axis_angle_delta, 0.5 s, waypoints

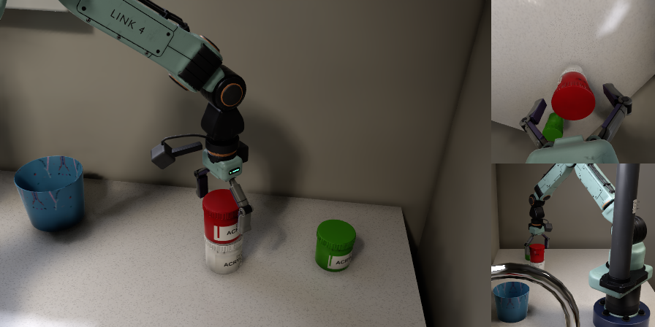R 429 -65 1010, 0 0 -100, 0 100 0, 92. Camera 77 -553 1487, 53 65 -54, 79 -62 2

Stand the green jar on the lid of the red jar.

position: 3.7 -2.5 4.8; rotation: -0.01 -1.00 0.00 5.6
